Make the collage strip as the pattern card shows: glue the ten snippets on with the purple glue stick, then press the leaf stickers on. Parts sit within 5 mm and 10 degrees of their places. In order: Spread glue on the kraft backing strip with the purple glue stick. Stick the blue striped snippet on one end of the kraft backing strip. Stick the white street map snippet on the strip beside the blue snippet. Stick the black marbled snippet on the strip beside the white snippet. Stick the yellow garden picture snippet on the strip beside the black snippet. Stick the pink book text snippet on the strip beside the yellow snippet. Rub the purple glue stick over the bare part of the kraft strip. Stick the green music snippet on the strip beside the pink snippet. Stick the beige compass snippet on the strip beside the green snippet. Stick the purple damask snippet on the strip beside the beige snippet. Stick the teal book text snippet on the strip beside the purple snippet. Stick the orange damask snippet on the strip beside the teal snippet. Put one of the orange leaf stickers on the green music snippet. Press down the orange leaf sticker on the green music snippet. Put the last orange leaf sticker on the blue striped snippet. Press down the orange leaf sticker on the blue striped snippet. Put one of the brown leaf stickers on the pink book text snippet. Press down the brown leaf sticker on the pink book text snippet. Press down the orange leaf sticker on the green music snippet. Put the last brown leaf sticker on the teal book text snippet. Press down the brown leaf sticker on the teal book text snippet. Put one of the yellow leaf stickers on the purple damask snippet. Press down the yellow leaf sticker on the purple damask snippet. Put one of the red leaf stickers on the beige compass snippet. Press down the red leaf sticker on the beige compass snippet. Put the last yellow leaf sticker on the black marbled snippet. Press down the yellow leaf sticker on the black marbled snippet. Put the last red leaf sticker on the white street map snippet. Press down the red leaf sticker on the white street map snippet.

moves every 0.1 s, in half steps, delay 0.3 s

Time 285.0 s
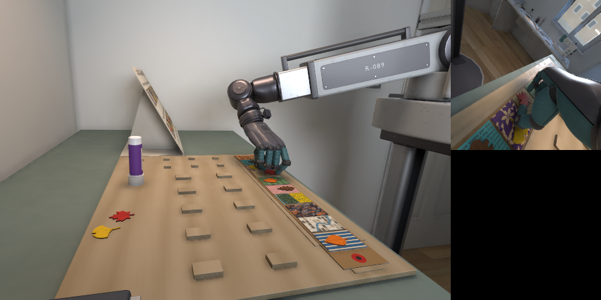C515 R532556408504600493555492417015t517523604i517573606m507534579r492530571l482531563e535503432

R493500498500528500500
R492500499499536498500
R492500499499538498500
R493500500497536500500
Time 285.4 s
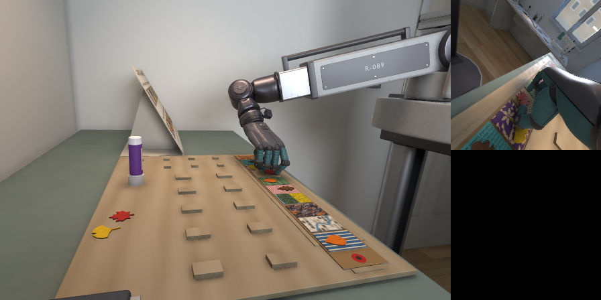C515 R532556408503600493547492412015t517523604i517573606m507534579r492530571l482531563e537502433

R493500500497536500500
R493500500497536500500
R493500500497534500500
R494500502498522501500
